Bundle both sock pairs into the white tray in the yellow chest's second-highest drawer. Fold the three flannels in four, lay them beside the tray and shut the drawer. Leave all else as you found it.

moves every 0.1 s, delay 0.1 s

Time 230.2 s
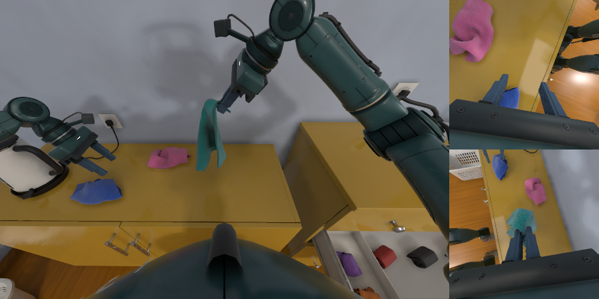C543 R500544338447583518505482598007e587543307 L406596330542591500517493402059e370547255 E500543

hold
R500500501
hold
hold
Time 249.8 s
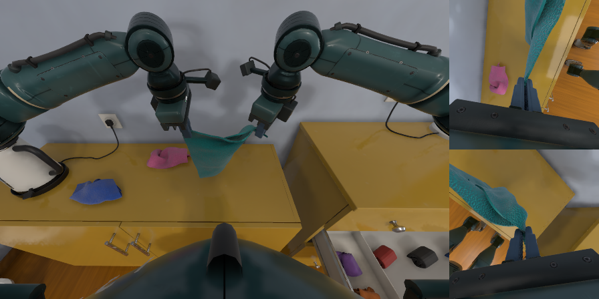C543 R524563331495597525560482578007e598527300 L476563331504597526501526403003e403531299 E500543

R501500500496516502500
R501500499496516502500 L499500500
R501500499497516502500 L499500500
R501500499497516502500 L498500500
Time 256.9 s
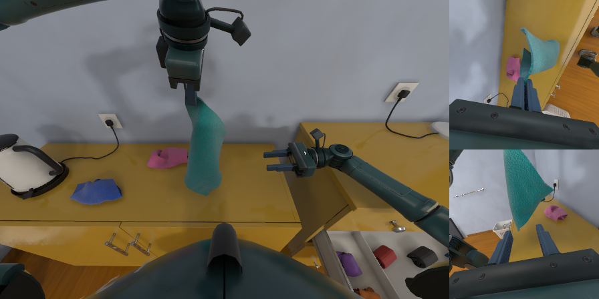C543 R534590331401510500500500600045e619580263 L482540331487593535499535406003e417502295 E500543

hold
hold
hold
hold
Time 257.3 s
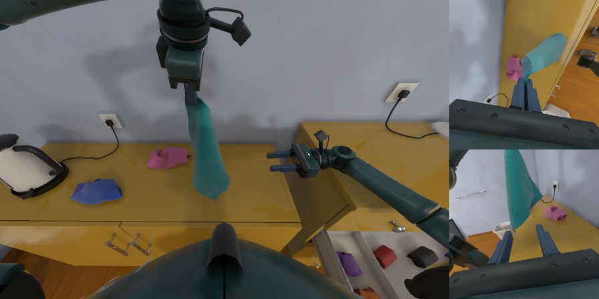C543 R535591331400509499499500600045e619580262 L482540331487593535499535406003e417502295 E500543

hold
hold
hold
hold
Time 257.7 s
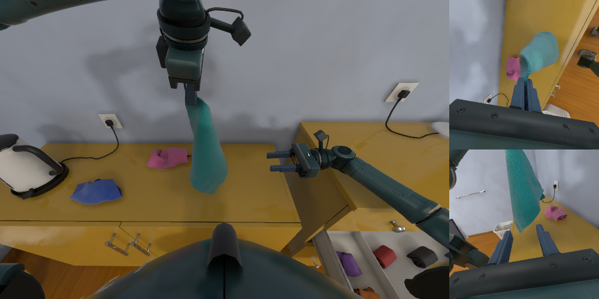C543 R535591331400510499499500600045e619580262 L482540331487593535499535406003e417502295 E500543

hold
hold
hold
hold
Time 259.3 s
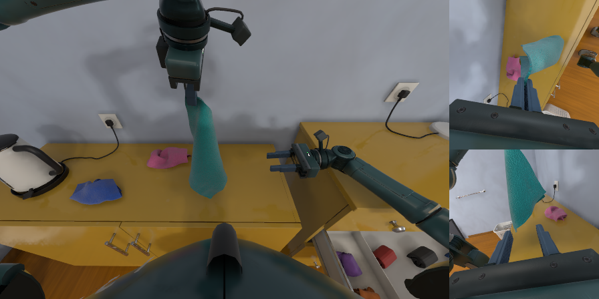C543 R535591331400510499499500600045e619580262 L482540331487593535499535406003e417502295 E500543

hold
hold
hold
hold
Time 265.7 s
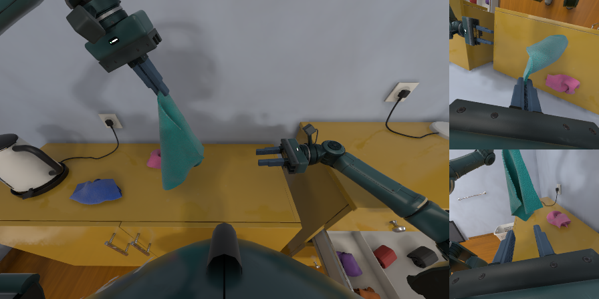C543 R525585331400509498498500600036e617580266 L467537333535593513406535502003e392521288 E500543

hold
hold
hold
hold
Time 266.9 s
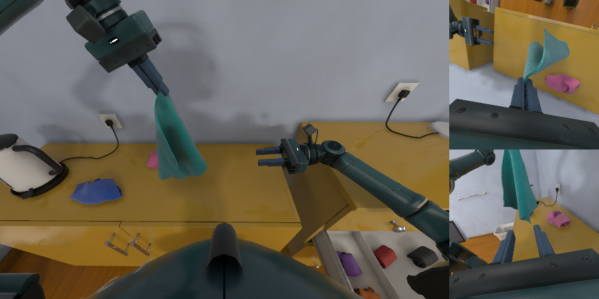C543 R525585331400509498498500600036e617580266 L467537333535593513406535502003e392521288 E500543

hold
hold
hold
hold
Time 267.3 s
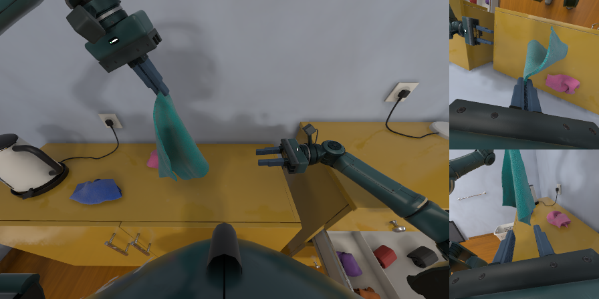C543 R525585331400509498498500600036e617580266 L467537333535593513406535502003e392521288 E500543

hold
hold
hold
hold
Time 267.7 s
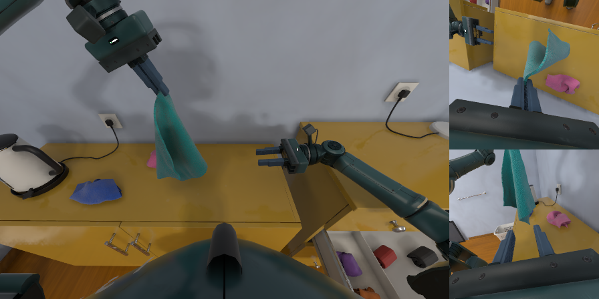C543 R525585331400509498498500600036e617580266 L467537333535593513406535502003e392521288 E500543

hold
hold
hold
hold
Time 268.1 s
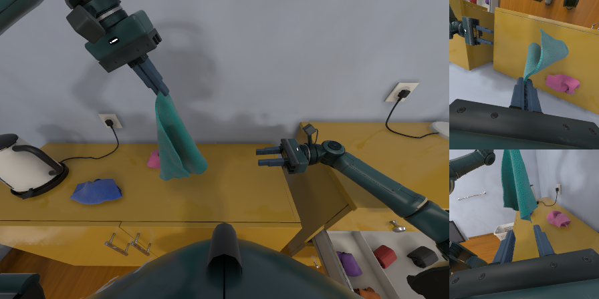C543 R525585331400509498498500600036e617580266 L467537333535593513406535502003e392521288 E500543

hold
hold
hold
hold
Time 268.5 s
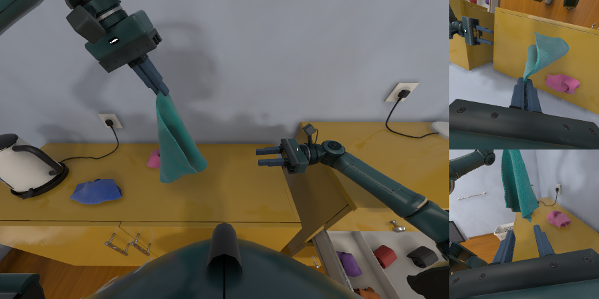C543 R525585331400509498498500600036e617580266 L467537333535593513406535502003e392521288 E500543

hold
hold
hold
hold
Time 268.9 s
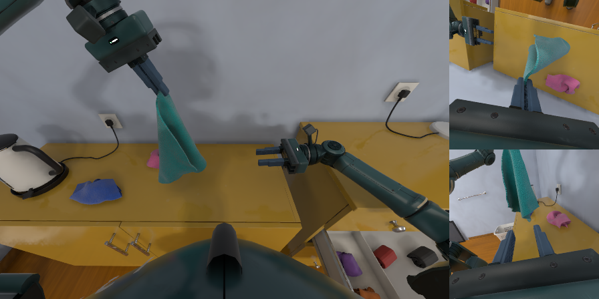C543 R525585331400509498498500600036e617580266 L467537333535593513406535502003e392521288 E500543

hold
hold
hold
hold
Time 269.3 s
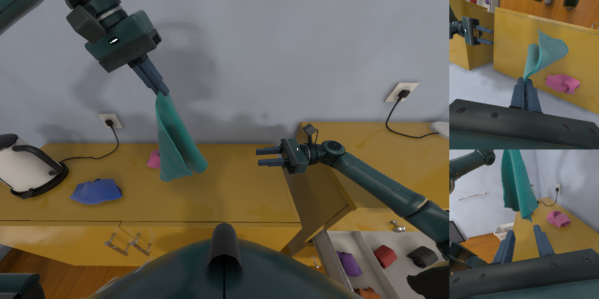C543 R525585331400509498498500600036e617580266 L467537333535593513406535502003e392521288 E500543

hold
hold
hold
hold
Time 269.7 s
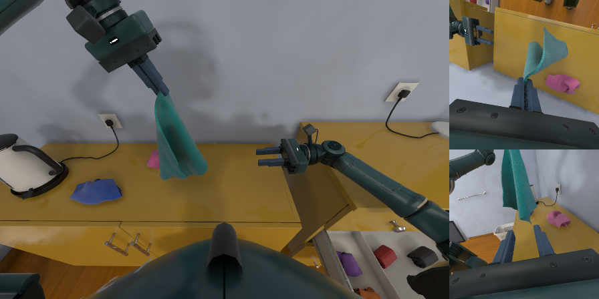C543 R525585331400509498498500600036e617580266 L467537333535593513406535502003e392521288 E500543

hold
hold
hold
hold
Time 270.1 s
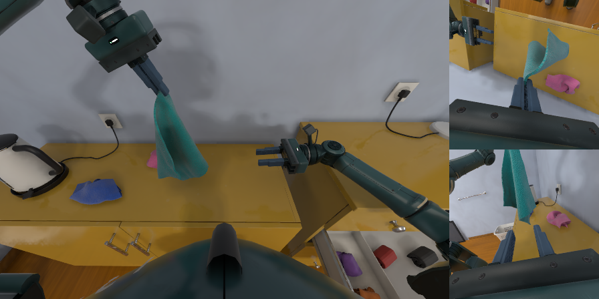C543 R525585331400509498498500600036e617580266 L467537333535593513406535502003e392521288 E500543

hold
hold
R489493496500501495500
R477485492500501489503
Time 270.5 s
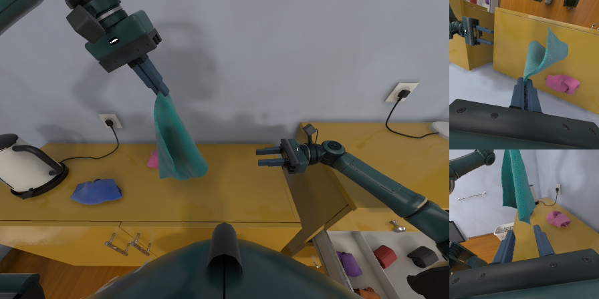C543 R525585331400509498498500600036e617580266 L467537333535593513406535502003e392521288 E500543

R472481489500500487500
R473482489500500486504
R474485491500501486500
R474487491500501487500e496478523
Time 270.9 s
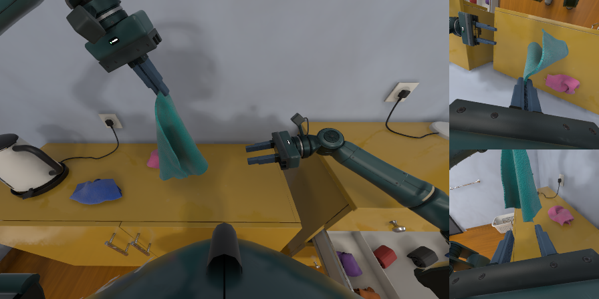C543 R515579327403526499499500600040e618573272 L467537333535593513406535502003e392521288 E500543

R474491493500500490500e492482523
R474494495500500491500
R474499495499500492500
R475501496500500492500
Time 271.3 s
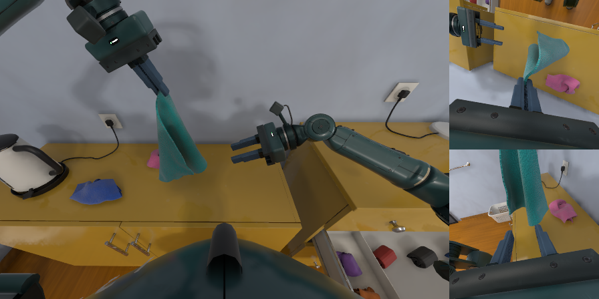C543 R502575323410543500499500600040e613565284 L467537333535593513406535502003e392521288 E500543

R475502497500500492500
R476501497500500493500
R485501498500500496500
hold
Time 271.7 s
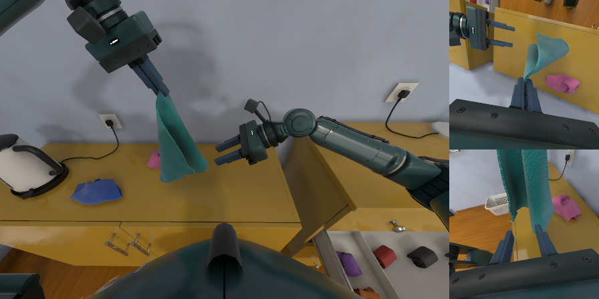C543 R493576322414552499499500600040e607563291 L467537333535593513406535502003e392521288 E500543

hold
hold
hold
hold
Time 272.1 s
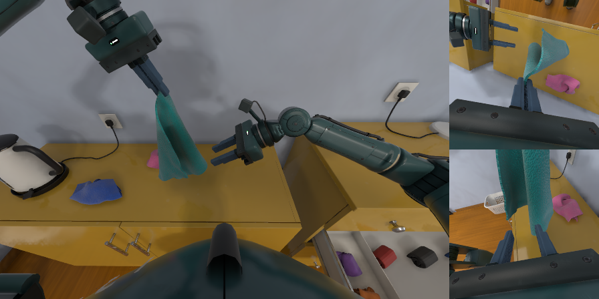C543 R492576322415553499499500600040e606563292 L467537333535593513406535502003e392521288 E500543

hold
hold
hold
hold
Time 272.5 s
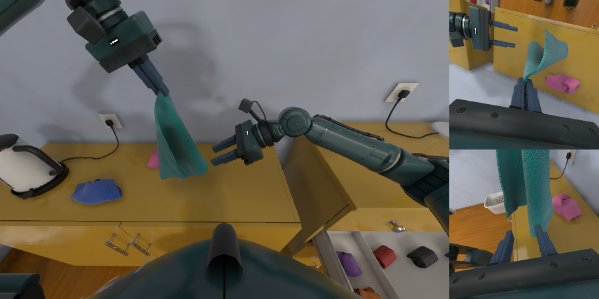C543 R492576322415553499499500600040e606563292 L467537333535593513406535502003e392521288 E500543

hold
hold
hold
hold
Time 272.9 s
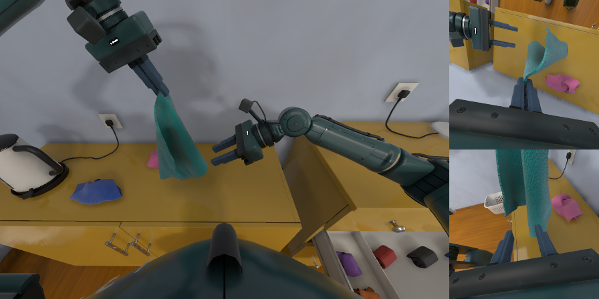C543 R492576322415553499499500600040e606563292 L467537333535593513406535502003e392521288 E500543

hold
hold
hold
hold
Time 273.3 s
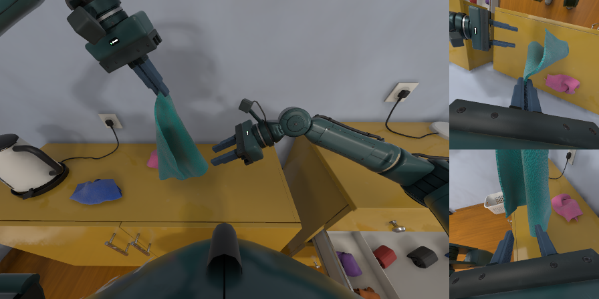C543 R492576322415553499499500600040e606563292 L467537333535593513406535502003e392521288 E500543

hold
hold
hold
hold
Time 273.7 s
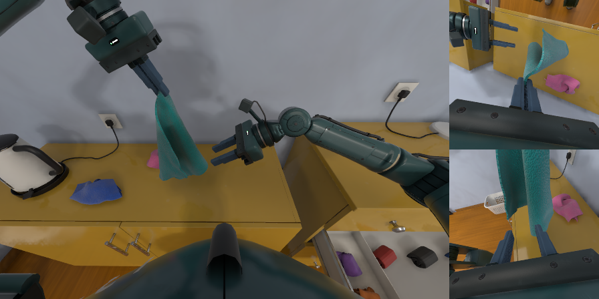C543 R492576322415553499499500600040e606563292 L467537333535593513406535502003e392521288 E500543

hold
hold
hold
hold
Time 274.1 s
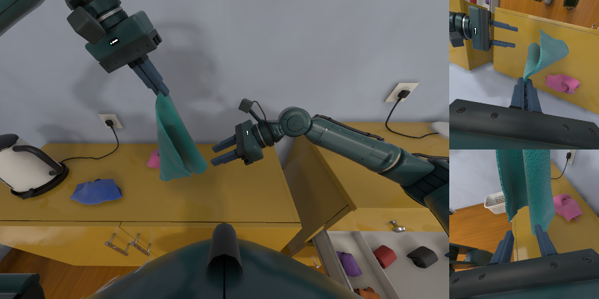C543 R492576322415553499499500600040e606563292 L467537333535593513406535502003e392521288 E500543

hold
hold
hold
hold
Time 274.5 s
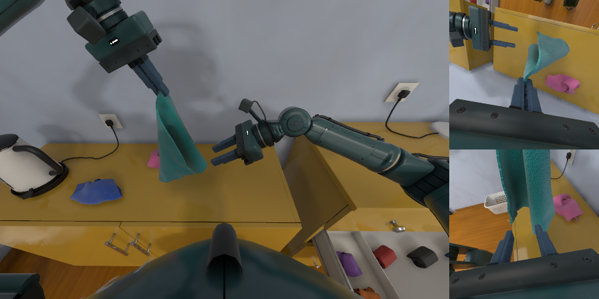C543 R492576322415553499499500600040e606563292 L467537333535593513406535502003e392521288 E500543

hold
hold
hold
hold
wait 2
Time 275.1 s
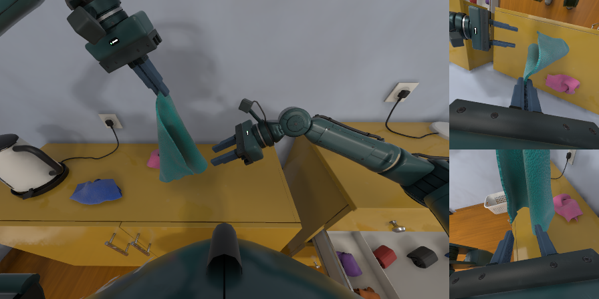C543 R492576322415553499499500600040e606563292 L467537333535593513406535502003e392521288 E500543

hold
hold
hold
hold
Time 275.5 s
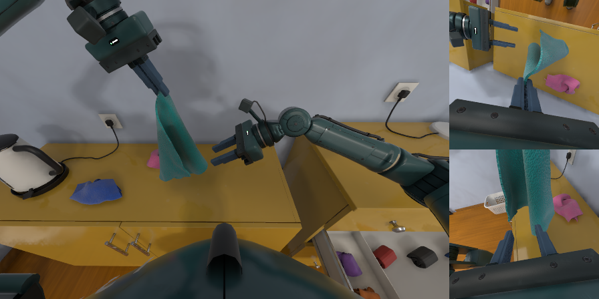C543 R492576322415553499499500600040e606563292 L467537333535593513406535502003e392521288 E500543

hold
hold
hold
hold
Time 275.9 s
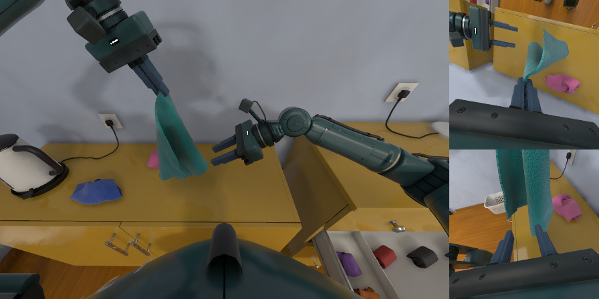C543 R492576322415553499499500600040e606563292 L467537333535593513406535502003e392521288 E500543

hold
hold
hold
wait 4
R497501494500507502500
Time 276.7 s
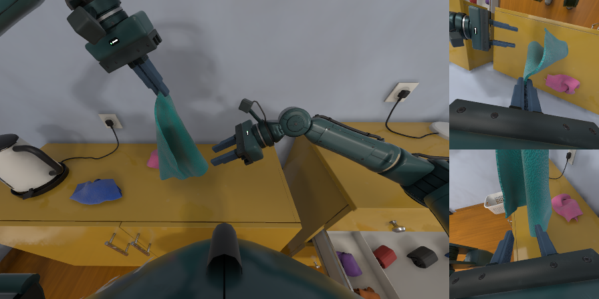C543 R492576322415553499499500600040e606563292 L467537333535593513406535502003e392521288 E500543

R495501487501513504500
R495501482501514505500
R496500482501514506500
R495501482501515506500
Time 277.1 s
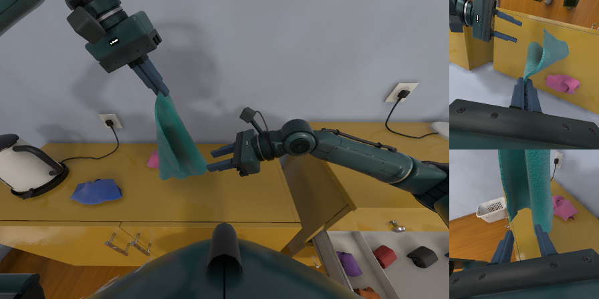C543 R490576316413548514516499599040e609563289 L467537333535593513406535502003e392521288 E500543

R495501483502515506500
R493501485502514506500
R492501487501514506497e485533493
R489502491502513505500e479533496
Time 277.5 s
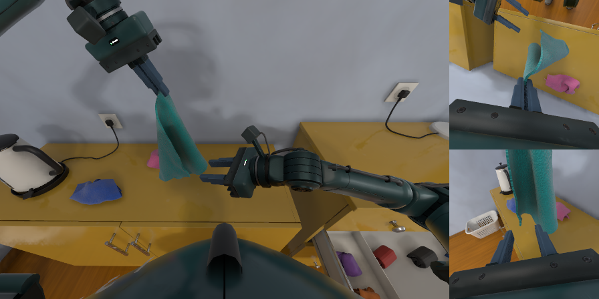C543 R488577309415540533536500593040e608573285 L467537333535593513406535502003e392521288 E500543

R485504494502511505500
R482505498502510504500
R482505502502509504500
R483505504502506502500
